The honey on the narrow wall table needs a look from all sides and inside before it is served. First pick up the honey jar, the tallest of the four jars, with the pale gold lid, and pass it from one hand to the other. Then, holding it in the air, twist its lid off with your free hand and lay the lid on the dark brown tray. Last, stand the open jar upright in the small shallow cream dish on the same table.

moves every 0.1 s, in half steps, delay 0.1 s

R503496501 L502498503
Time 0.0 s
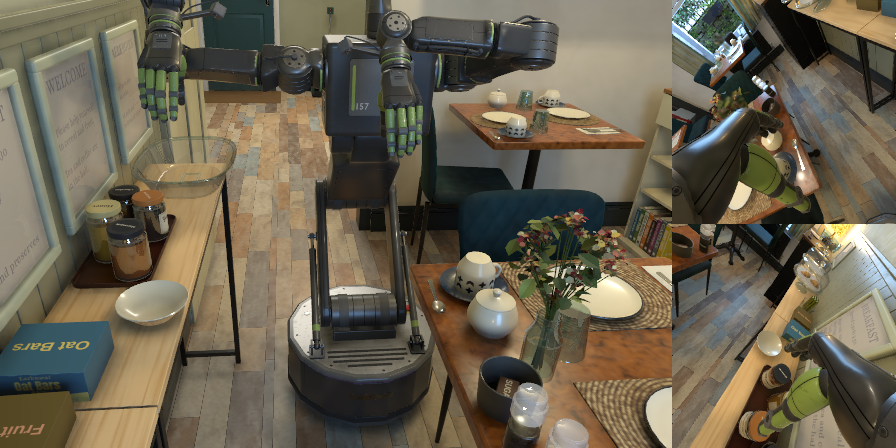C527 R424567499500600499508499400096t515488623i521606624m504606625r487607622l472604602e398559581 L529582498500600500492500600096t515512623i521394624m504394625r487393622l472396602e605539527

hold
Li501500500r500511501l500502501
Li502500500m501500500r500542494l502524507
Li502500500m502500500r502564467l506554496
Lr503552448l507561468
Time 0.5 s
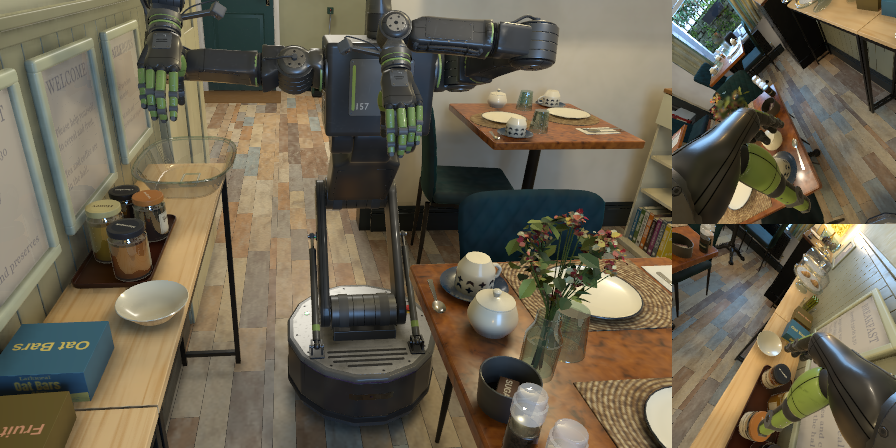C527 R424566498500600499508499400096t515488623i521606624m504606625r487607622l472604602e398560581 L529582498500600501492499600096t515512623i523395624m505394625r488436614l474422609e605539527

Lr502524456l504538454
Ll502512463
Lr500500495l500500483
Rt500501500i500499500m500499500r500499500l500499500 Lr500499495
R501500502t500504501i500498501r500495500l500497502 L507500500500502500500r500500498
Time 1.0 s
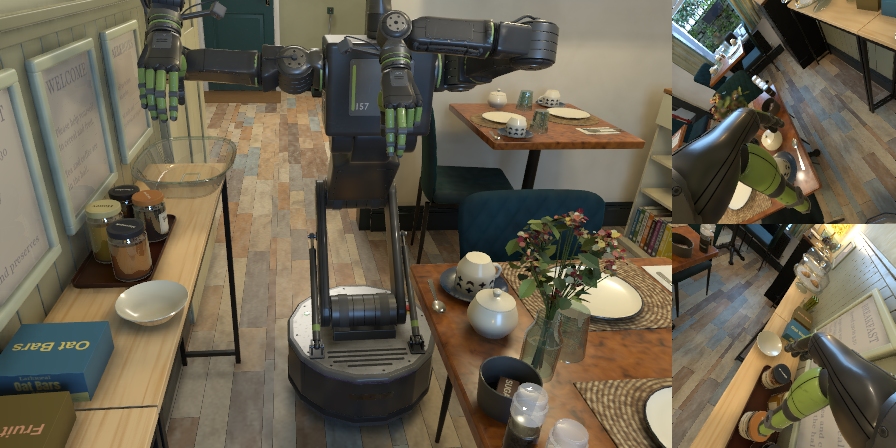C527 R424566498500600499508499400096t515488623i521605624m504606625r487606622l472604602e398560581 L529582498500600501492499600096t515512623i523394624m506394625r490460569l478461561e605539527

R497504499499500503500t500518504i500491503m500494501 L514504501500506500500r500500498
R492510495499500505500t500509502i500494501m500498500 L529508501500514500500r500500498
R487518489500500507500t500499500i500499500m500497500 L547514500500520500500r500500498
R482524485500500507500i500503499 L560520499498526501500
R477528481499500510500 L568524497498532501500
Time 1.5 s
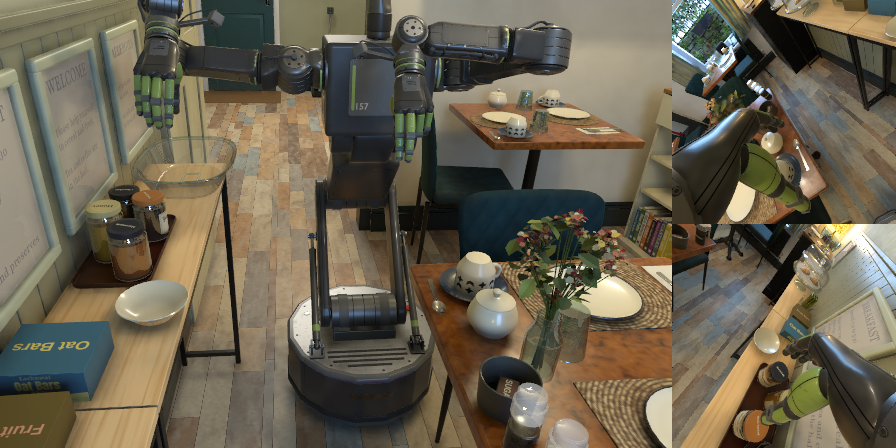C527 R421571496496600499509500400092t515494625i521601625m504602625r488602622l472601604e398557583 L538586498500600500507500600096t515512623i523394624m506394625r490460566l478461560e618543530

R474530480498500513500 L571526497500536500500
R474534480500500512500 L572526499500536500500
R474534483499500510500 L572526499500534500500
R475532482497500511500 L572524499500534500500
R475532482497500511500 L573524498500536500500
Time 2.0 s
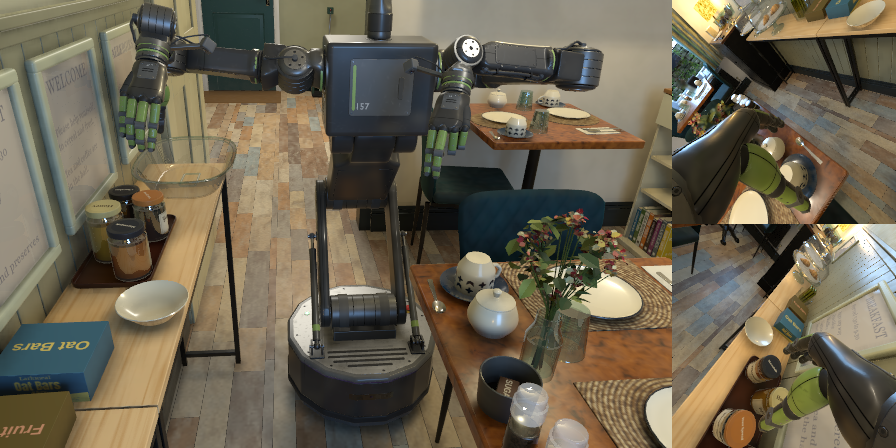C527 R413581490485599499509500400094t515492624i521601625m504602625r488602622l472601604e398557584 L557593496500600500540500592096t515512623i523394624m506394625r490460566l478461560e641554543

R474534480500500512500 L573526498500536500500
R473532481500500512500 L572526496500534500500
R475532482499500510500 L572526496500534500500
R476528487498500508500 L569524498500534500500
R476526491499500505500 L551516500500524500500
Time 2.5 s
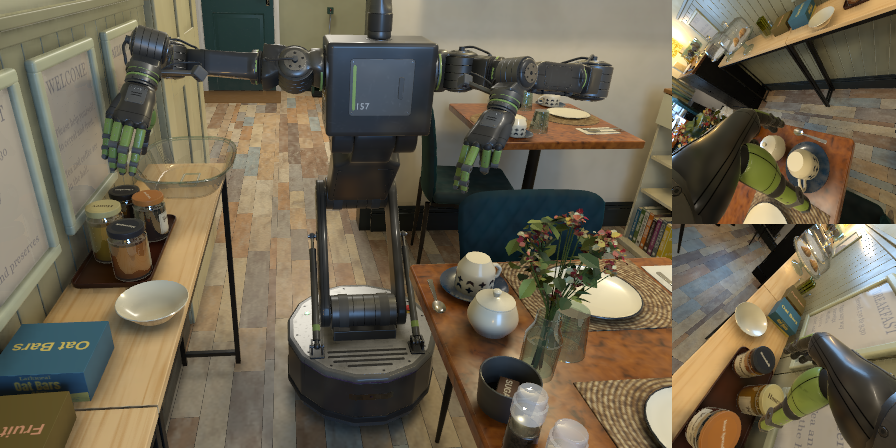C527 R405590485476597498509500400094t515492624i521601625m504602625r487602622l472601604e398559582 L577601495500600500567500574096t515512623i523394624m506394625r490460566l478461560e654562559

R482516497 L523506503
R493504500499500503500 Le500508500
hold
hold
L503498501
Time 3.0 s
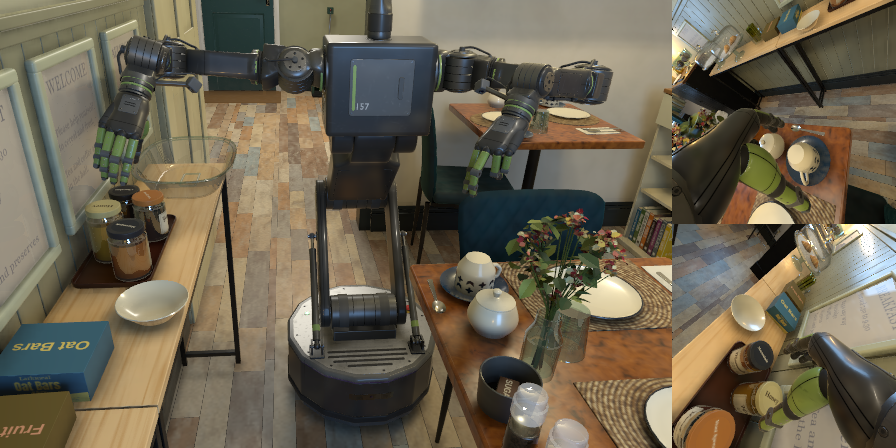C527 R402593484474597498509500400095t515492624i521601625m504602625r488602622l472601604e398559582 L580602495500600500570500571096t515512623i523394624m506394625r490460566l478461560e655564560

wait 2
R504494502
hold
R502496503
R502496503
hold
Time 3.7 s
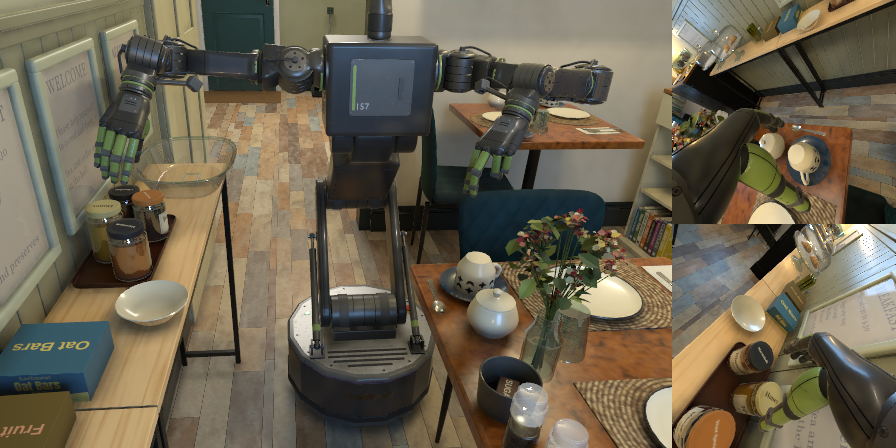C527 R402592484474597498509500400095t515492624i521601625m504602625r487602622l472601604e398559582 L580602495500600500570500571096t515512623i523394624m506394625r490460566l478461560e655564560

R501498502
R496504500
R488510500
R478522499
R468534498
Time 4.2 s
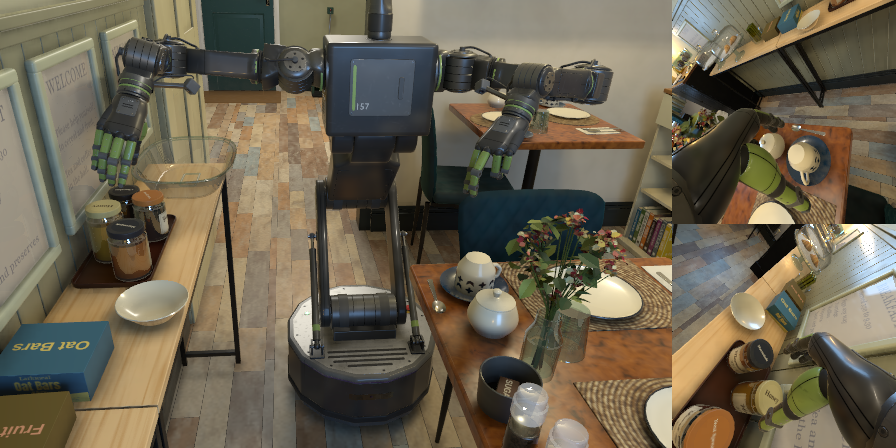C527 R400595484474597498509500400095t515492624i521601625m504602625r488602622l472601604e398558582 L580602495500600500570500571096t515512623i523394624m506394625r490460566l478461560e655564560

R464544498
R464548498
R470548497
R478548499
R484544500
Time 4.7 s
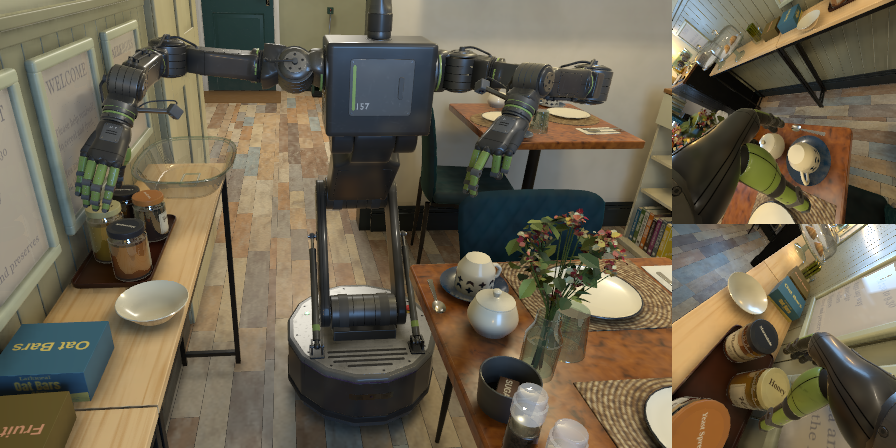C527 R391609482474597498509500400094t515492624i521601625m504602625r487602622l472601604e398558582 L580602495500600500570500571096t515512623i523394624m506394625r490460566l478461560e655564560

R488540503t500504500i500495500m500496500r500495500l500497502
R492536502
R494530501t500504500i500496500m500495500r500495500l500497502
R496520500t500503500i500497500m500496500r500497500l500498501
R498512501t500507501i500496501m500498500l501497501
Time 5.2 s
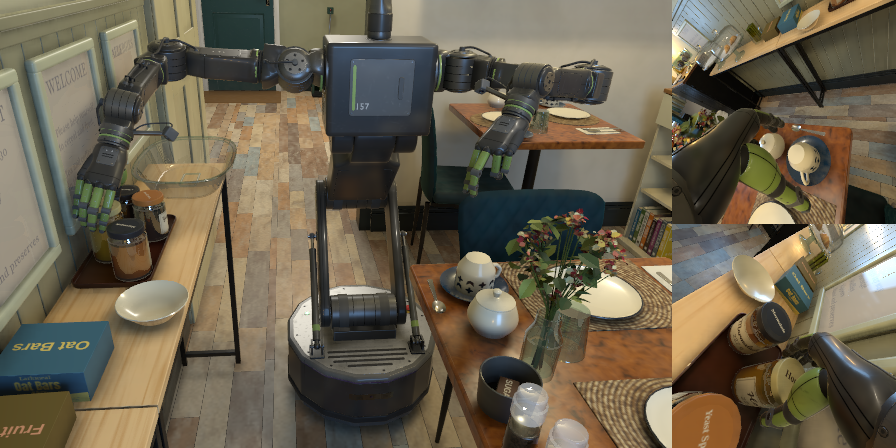C527 R388619482474597498509500400084t515497625i521596626m504596625r488596622l472597606e398559581 L580602495500600500570500571096t515512623i523394624m506394625r490460566l478461560e655564560

Rt500502500i500498500m500498500
Rt500507501i500497500m500498500
R501496502t500498499i500501499m500499500
Rt500507500i500497500m500497500r500495500l499499500
Rt500499499m500497500r500497500l499496501
Rt500503500i500495500m500495500r500495500l499495501
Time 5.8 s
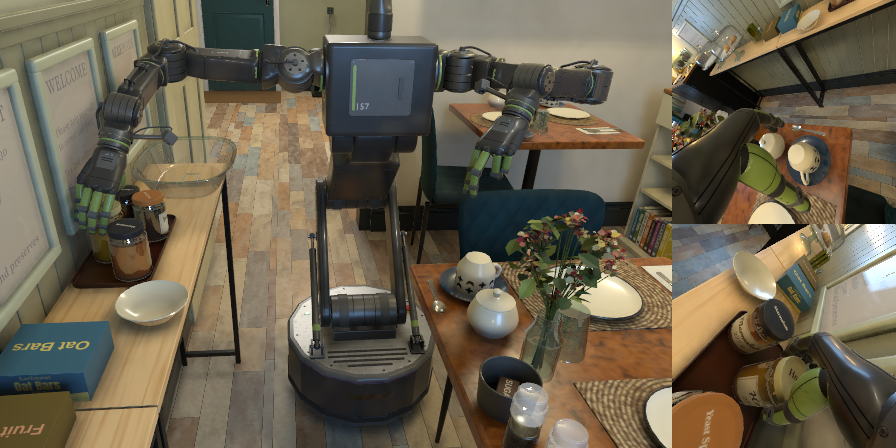C527 R387620482474597498509500400074t515504625i521592626m504593625r488593622l473590609e398560581 L580602495500600500570500571096t515512623i523394624m506394625r490460566l478461560e655564560

Rt500498500i500496500m500495500r500495500l499498500
Ri500496500m500495500r500495500l499501499
Ri500496500m500495500r500495500l499503498
Rt500498500i500496500m500495500r500495500l499503498
Ri500496500m500495500r500495500l499508498
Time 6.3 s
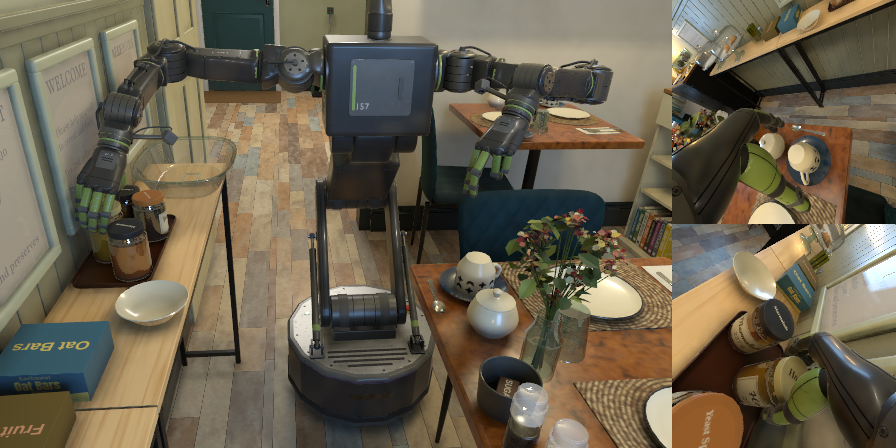C527 R387620482474597498509500400069t515503625i521586626m504586626r488586622l473583611e398560581 L580602495500600500570500571096t515512623i523394624m506394625r490460566l478461560e655564560

Rt500499500i500499500m500499500r500495500
Rt501516500i500493500m500496499r500497500l499506498
Rt502532497i500485498m500493498l500501500
Rt502541494i499480497m500490498l500498500
Rt502538494i499480497m500489498l500497501
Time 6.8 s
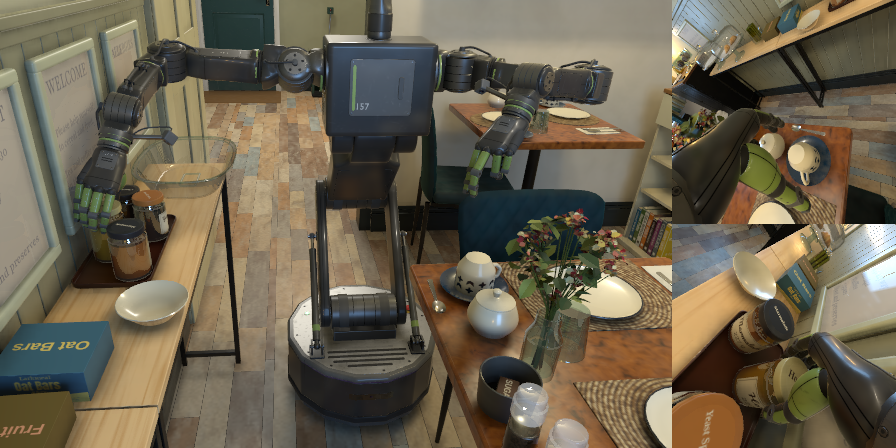C527 R387620482474597498509500400062t516506625i521583625m504583625r488580622l472589609e398560581 L580602495500600500570500571096t515512623i523394624m506394625r490460566l478461560e655564560

Rt502539492i499476496m500485497r500497500
hold
Rr500497500
Rr500495499
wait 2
R502494503 L501496502
R502482503e500486500 L501486502e499488498
R501466502e500472500 L502470503e499472498
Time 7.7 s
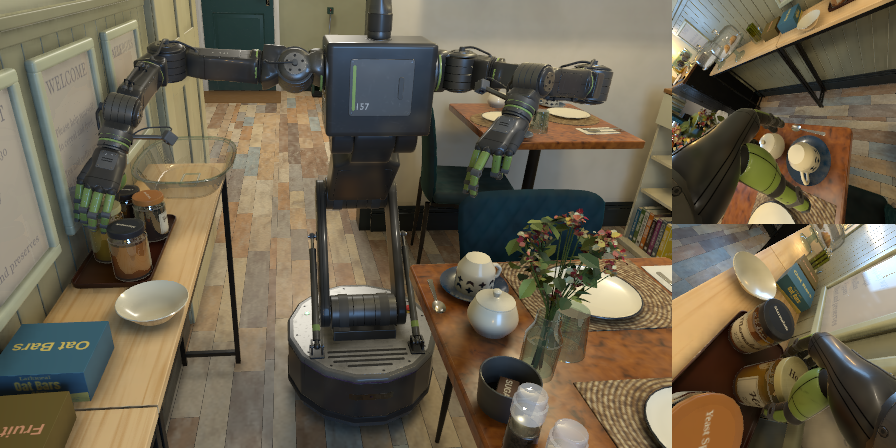C527 R387620482475597498509501400061t516507625i521583625m503583625r487577621l472587610e398559581 L580602495500600500570500571096t515512623i523394624m506394625r490460566l478461560e655563560

R503450501e500460500 L504456502e500460500
R504442502t500539492m501486497r500496500l500501500e501458502 L504448502e500454496
R503448501e501462502 L502454503e498460497
R501458502e500470500 L502468503e499470498
R502462503e500472500 L502470503e499472498
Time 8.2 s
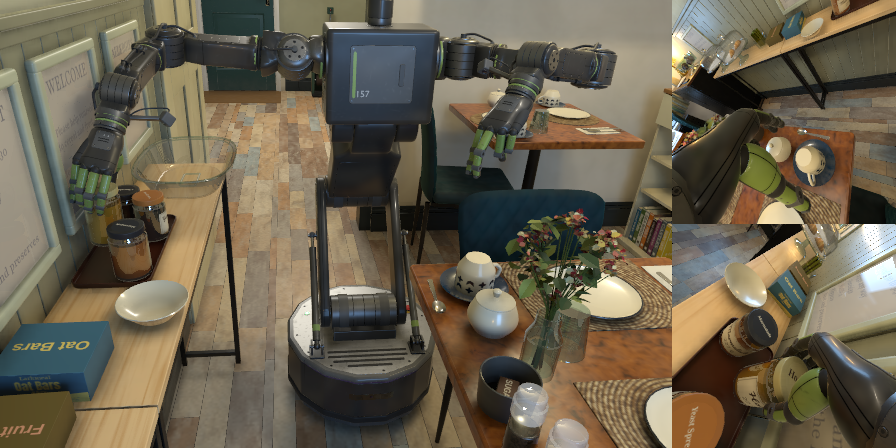C527 R387608482474597498509500400061t516507625i521583625m504583625r487577622l472588610e398548582 L580590495500600500570500571096t515512623i523394624m506394625r490460566l478461560e655553560

R503464501e500472500 L501470502e499472498
R502466503e500472500 L502470503e500470496
R502462503e500468500 L504466502e499468498
R504458502e500466500 L504464502e499466498
R504460502e500466500 L502464503e499466498
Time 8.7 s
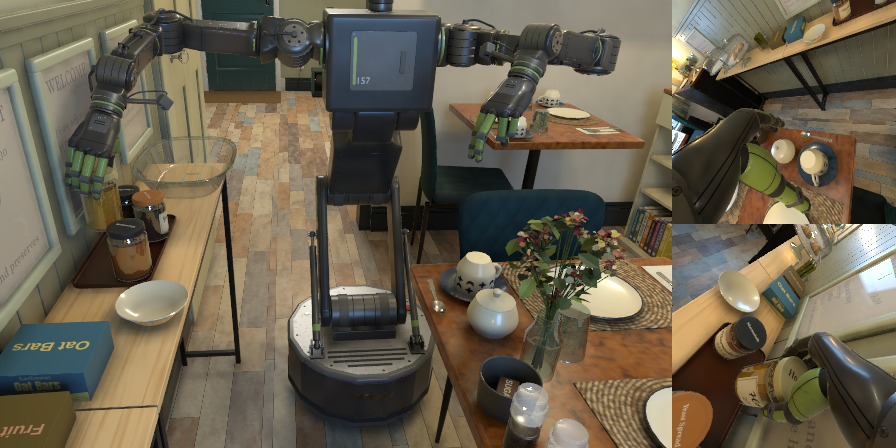C527 R387600482474597498509500400062t516507625i521583625m504583625r487577622l472587610e398540582 L580581494500600500570500571096t515512623i523394624m506394625r490460566l478461560e655544560

R504458502e500466500 L502464503e499464498
R502462503t499539492r501497499l500501500e500466500 L502466503e499466498
R502472503e499470498 L502478503e499470498
Re500484500
R503492501
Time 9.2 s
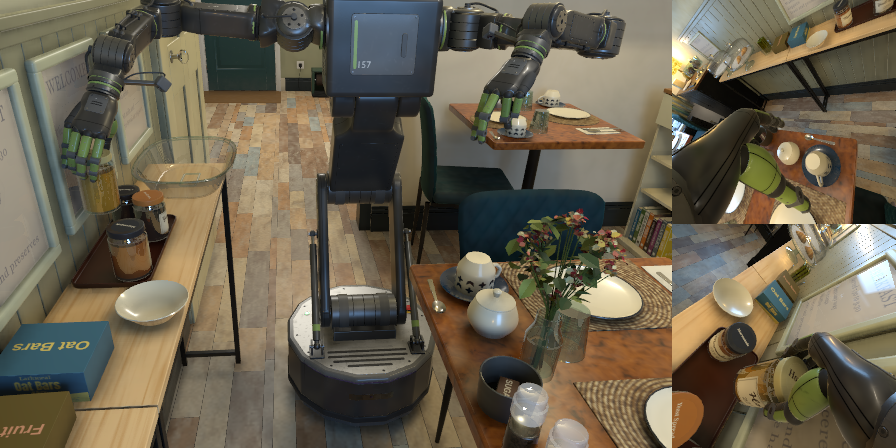C527 R387592482474597498509500400062t515507625i521583625m504583625r487577621l472588610e398531582 L579574495500600500570500571096t515512623i523394624m506394625r490460566l478461560e655536561

hold
hold
hold
R512490504
R524486504 L503496501
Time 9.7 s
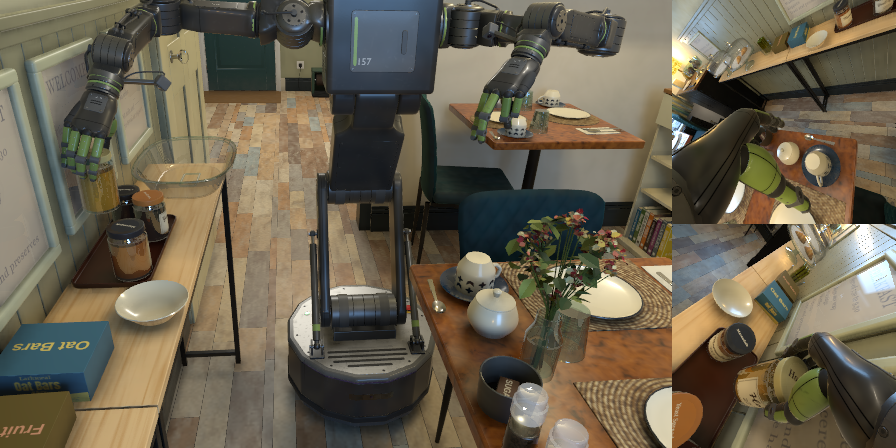C527 R388592482474597498509500400062t514507625i521583625m504583625r487577621l472587610e398531582 L579574495500600500570500571096t515512623i523394624m506394625r490460566l478461560e655536561

R545484505500498500500
R564484506500496500500
R584486508498494501500
R598488509498492501500
R607490508500490500500 L502498503
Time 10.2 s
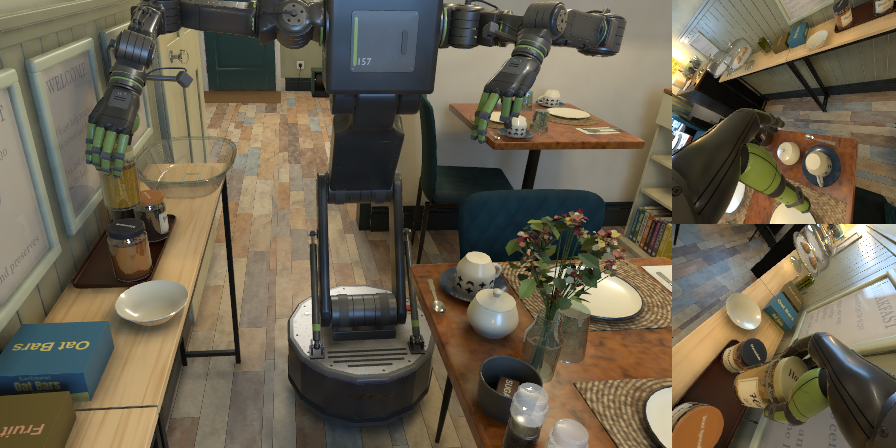C527 R404590483474597497512500401062t514507625i521583625m504583625r487577621l472587610e398531582 L580574494500600500570500571096t515512623i523394624m506394625r490460566l478461560e655536560

R609492507502490499500
R609494507500490500500
R608496510500490500500
R610494509500488500500t502539492r501496500
R610494509500488500500
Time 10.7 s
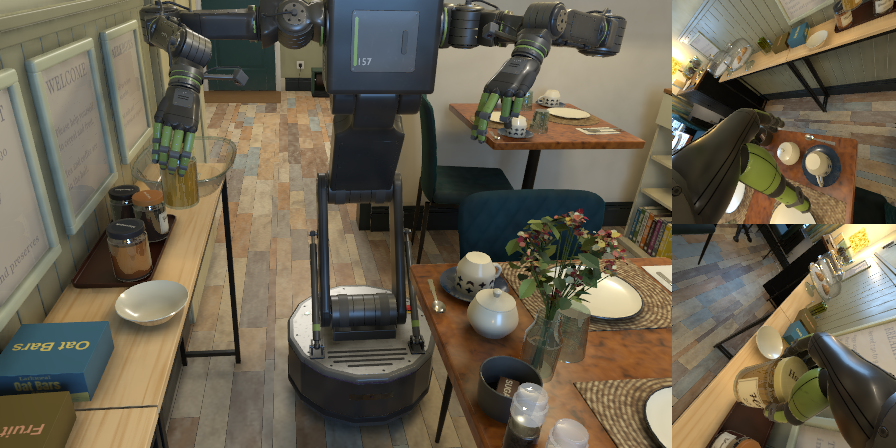C527 R433590484474597495522500402062t514507625i521583625m504583625r487577621l472587610e399543574 L580574494500600500570500571096t515512623i523394624m506394625r490460566l478461560e655536560

R610494509500490500500
R610494509500490500500
R610496509500490500500
R608498510500490500500
R607504511500490500500
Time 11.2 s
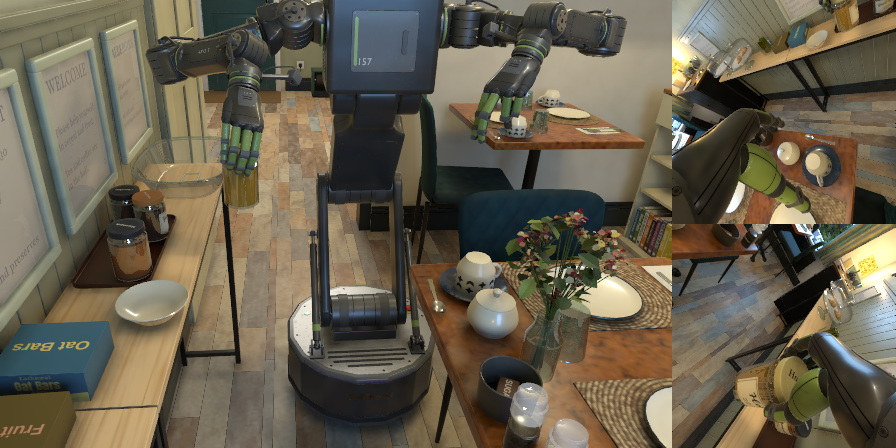C527 R463590486475597492531500405062t515507625i521583625m504583625r488577622l472587610e409562555 L580574494500600500570500571096t515512623i523394624m506394625r490460566l478461560e655536560

R606510513500490500500
R605516516500492500500e567542437
R603522515500492500500
R603524515500492500500
R603526515500492500500
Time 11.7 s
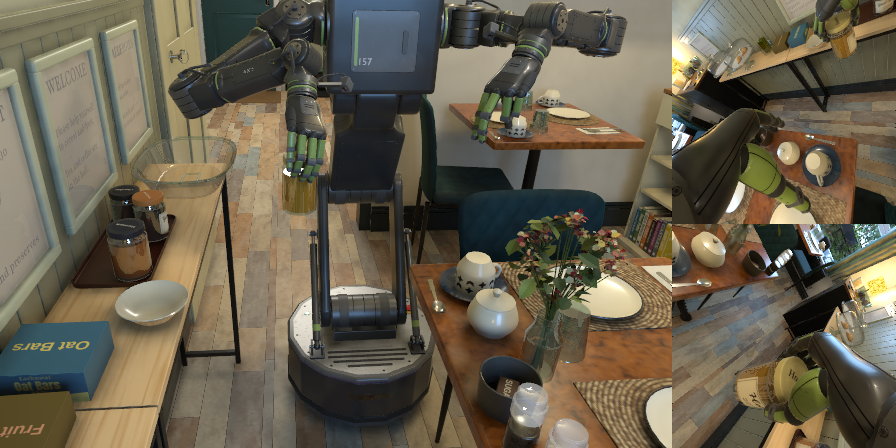C527 R492595489476597490538500408062t515507625i521583625m504583625r488577622l472587610e428575539 L580574494500600500570500571096t515512623i523394624m506394625r490460566l478461560e655536560

R603526515500492500500
R604526517500492500500
R601524516497494499500
R598524516497494499500
R599526518500492500500e584516480
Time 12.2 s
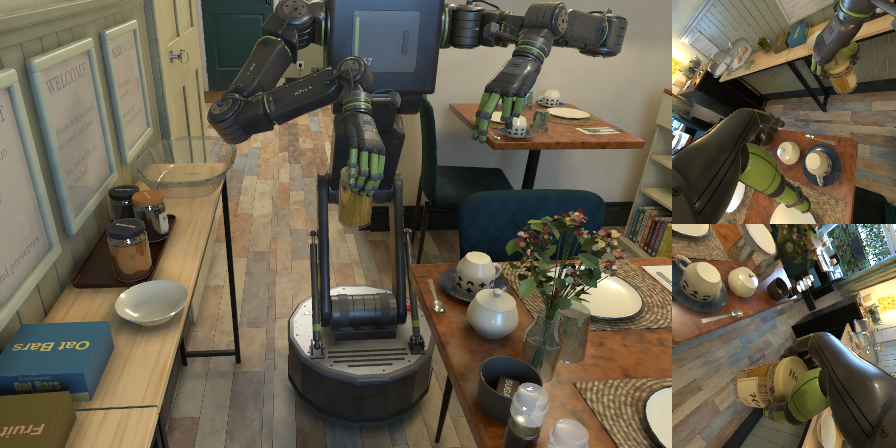C527 R520604492476596488544500410062t515507625i521583625m504583625r488577622l472587610e452584530 L580574494500600500570500571096t515512623i523394624m506394625r490460566l478461560e655536560

R598526516500492500500t503540492r500495499e583512483
R593528514499494498500e578514490
R583532513499496498500e572514499
R568536513500496500500e559512504
R557540510
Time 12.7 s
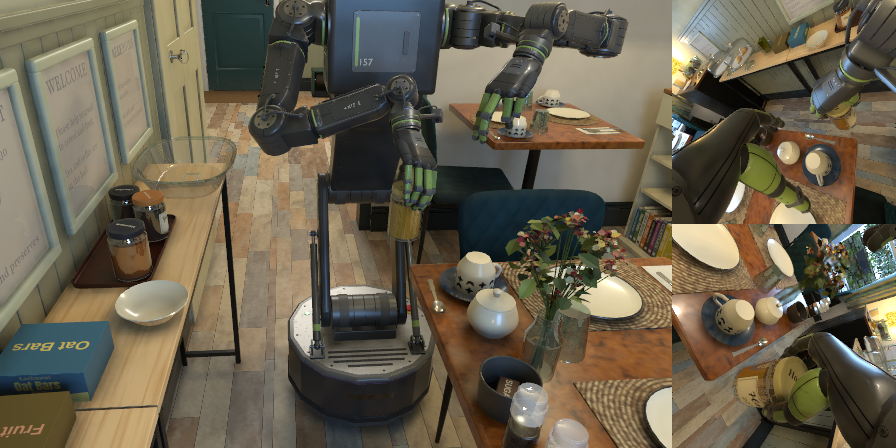C527 R546613495477596487549500413062t516507625i521583625m504583625r487577621l472587610e473588529 L580574495500600500570500571096t515512623i523394624m506394625r490460566l478461560e655536560

R542540508
R531534505
R521522504
R512512504t500540492i498476496m501486498r501497500
R505502504
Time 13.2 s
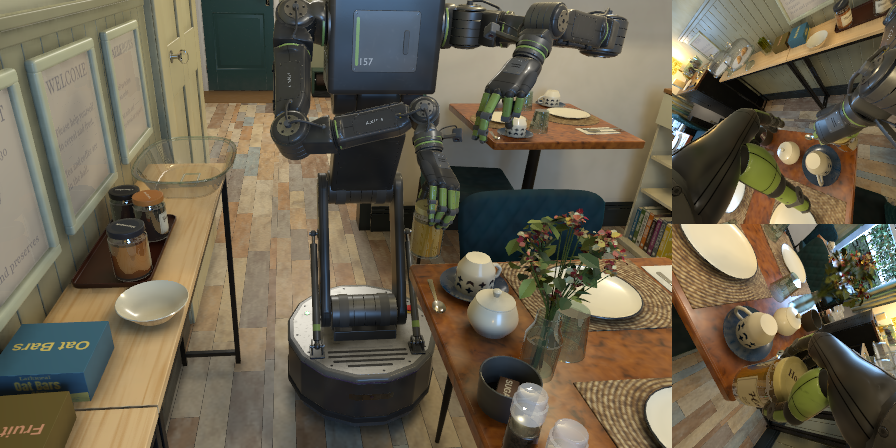C527 R556624496477596487550501413061t516507625i521583625m504583625r487576621l472587610e480591531 L580574495500600500570500571096t515512623i523394624m506394625r490460566l478461560e655536560

hold
hold
hold
hold
R496496500
R494496501
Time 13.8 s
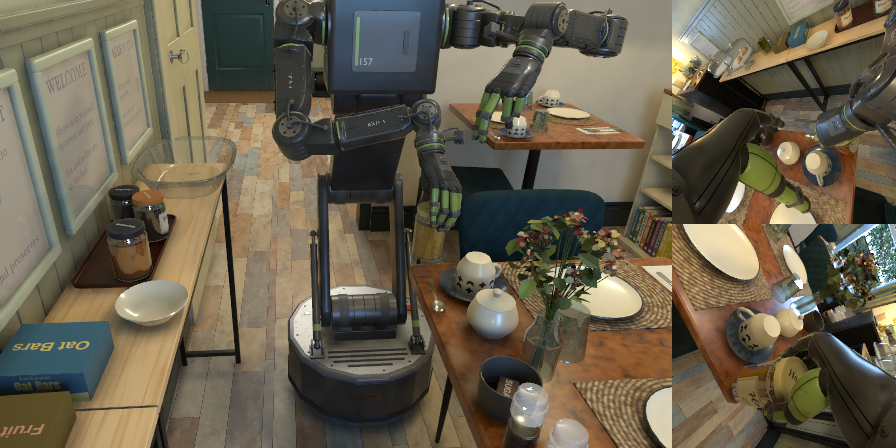C527 R556624496477596487550501413062t516507625i521583625m504583626r488577622l472587610e480591531 L580574495500600500570500571096t515512623i523394624m506394625r490460566l478461560e655536560

hold
R497494502
Rt499540492m501486497
hold
R499496503
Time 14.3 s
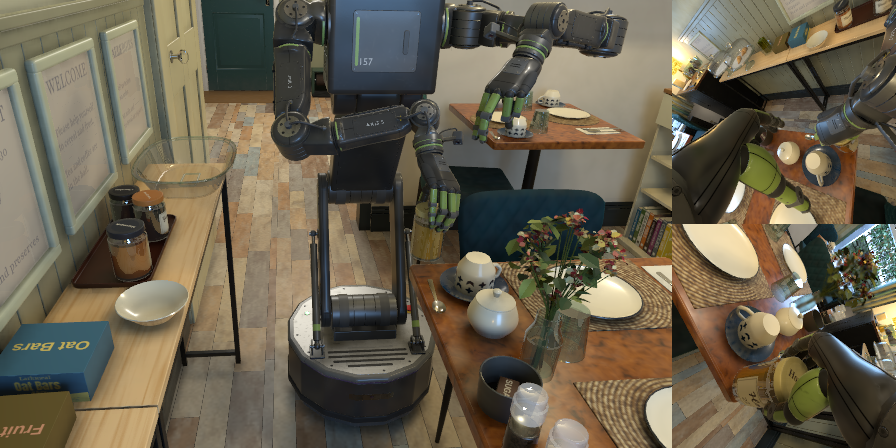C527 R556624496477596487550501413062t515507625i521583625m504583626r488577622l472587610e479591531 L580574495500600500570500571096t515512623i523394624m506394625r490460566l478461560e655536560

R498500501
R500506500
R500514500
R502522499
R502526499498500501500
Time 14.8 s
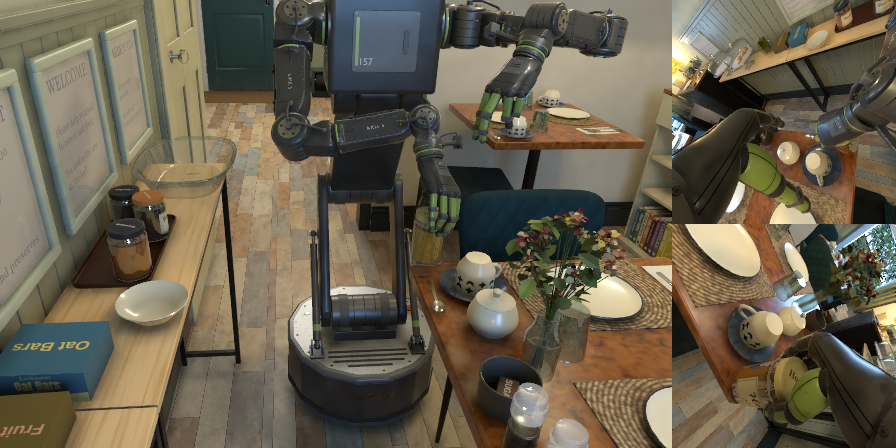C527 R556629495477596487550501413062t515507625i521583625m504583626r488577622l472587610e479592532 L580574495500600500570500571096t515512623i523394624m506394625r490460566l478461560e655536560

R500524500
R498518501
R498512501
R498506501
R499502503
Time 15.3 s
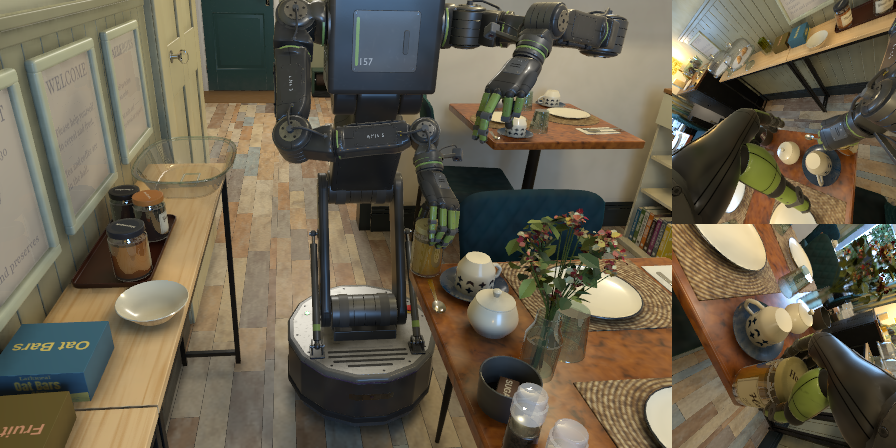C527 R556634495476596487550500413062t514507625i520583625m504583626r488577622l472587610e479593534 L580574495500600500570500571096t515512623i523394624m506394625r490460566l478461560e655536560

hold
hold
R499504503t502527497i500485498m501491498r500497499
Rt501506500i500497500m500498500r500499500
Rt501499500i500502500m500502500r500502500
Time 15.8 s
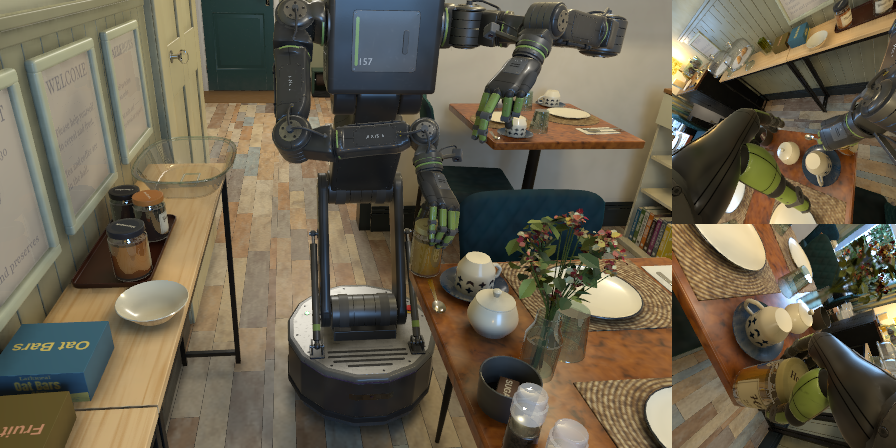C527 R556634495476596486550500413063t512505624i521582625m504583625r487577622l472587610e479593534 L580574495500600500570500571096t515512623i523394624m506394625r490460566l478461560e655536560

Rt501497500i499504500m500504500r500504500l500504499
Rt501496500i500508500m500508500r500509500l500507498
Rt503486499i500518500m500518500r501520500l500510496
Rt503488500m500515500r500518499l500509496
Rt502494500r500514499l499508497
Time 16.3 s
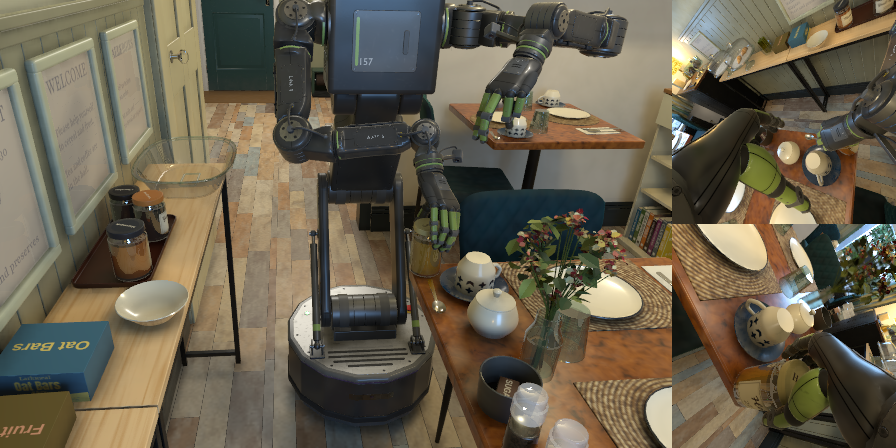C527 R557635495476596487550500413093t514491624i521600626m504599626r488596622l473596606e480594534 L580574495500600500570500571096t515512623i523394624m506394625r490460566l478461560e655536560

hold
hold
R498496501
R499490503t500501500
R503478505e504490491
